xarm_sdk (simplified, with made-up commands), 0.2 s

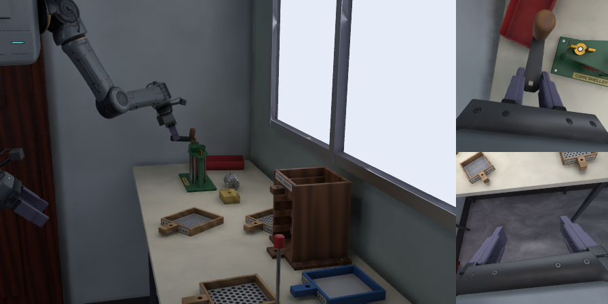R 503 -148 990, 39 63 -67, 85 -52 0, 94. L 42 780 973, 3 42 -91, 80 -56 -23, 27. Base. Camera 1559 -746 1408, -61 76 -23, 78 62 0
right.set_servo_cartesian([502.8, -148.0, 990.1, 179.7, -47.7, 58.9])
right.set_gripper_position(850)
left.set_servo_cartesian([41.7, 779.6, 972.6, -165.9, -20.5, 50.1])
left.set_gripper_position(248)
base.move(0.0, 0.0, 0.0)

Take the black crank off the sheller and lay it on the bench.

right.set_servo_cartesian([503.0, -147.7, 990.3, 179.6, -47.7, 58.9])
left.set_servo_cartesian([15.9, 768.8, 928.6, -166.8, -20.9, 50.5])
left.set_gripper_position(3)
base.move(0.1, 0.0, 0.0)
